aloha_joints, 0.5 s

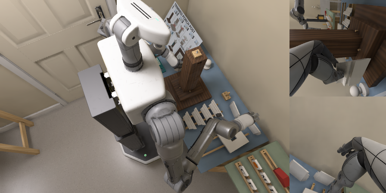R joints -7 30 -23 118 -10 -47 42, 542 -298 902, 37 1 -93, 93 1 37, 104, tips 9 -10 133, 25 112 135, 7 113 135, -11 113 131. L joints -10 50 -41 102 -56 10 21, 428 217 820, 77 -9 -63, 6 100 -7, 0, tips 17 -40 134, 18 -59 135, 7 -49 67, -11 -46 60. Torso joints 851. Base. Camera -9 -349 1997, 8 36 -93, 92 -39 -8
[-0.176, 0.872, -0.723, 1.787, -0.970, 0.173, 0.367, 0.00, 0.017, -0.040, 0.134, 0.018, -0.059, 0.135, 0.007, -0.049, 0.067, -0.011, -0.046, 0.060, -0.130, 0.528, -0.394, 2.051, -0.177, -0.825, 0.727, 1.00, 0.009, -0.010, 0.133, 0.025, 0.112, 0.135, 0.007, 0.113, 0.135, -0.011, 0.113, 0.131, 0.851, 0.000, 0.000, 0.000]

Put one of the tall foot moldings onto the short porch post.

[-0.292, 0.719, -0.618, 1.683, -0.981, 0.295, 0.175, 0.00, 0.019, -0.057, 0.128, 0.020, -0.043, 0.129, 0.007, -0.048, 0.068, -0.011, -0.046, 0.060, -0.128, 0.527, -0.395, 2.049, -0.178, -0.825, 0.727, 1.00, 0.009, -0.010, 0.133, 0.025, 0.112, 0.135, 0.007, 0.113, 0.135, -0.011, 0.113, 0.131, 0.851, 0.000, 0.000, 0.000]
